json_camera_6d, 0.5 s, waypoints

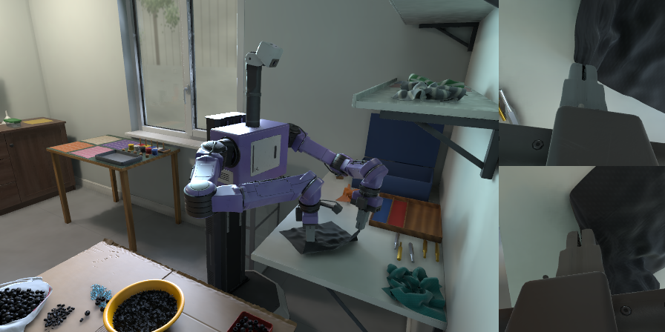R 210 244 1042, 11 88 46, 15 -48 87, 2. L 408 219 1112, -12 96 26, -67 -27 69, 2. Base. Camera 651, 2 -94 -33
{"right": {"position": [0.210, 0.244, 1.042], "rotation": [-0.983, 0.027, 0.183, 0.148, -0.476, 0.867], "gripper": 0.002}, "left": {"position": [0.408, 0.219, 1.112], "rotation": [-0.730, 0.091, -0.677, -0.672, -0.272, 0.688], "gripper": 0.002}, "base": [0.000, 0.000, 0.000]}

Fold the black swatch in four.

{"right": {"position": [0.185, 0.206, 1.095], "rotation": [-0.986, 0.146, -0.074, -0.128, -0.398, 0.908], "gripper": 0.005}, "left": {"position": [0.384, 0.179, 1.168], "rotation": [-0.901, -0.043, -0.432, -0.412, -0.228, 0.882], "gripper": 0.005}, "base": [0.000, 0.000, -0.001]}
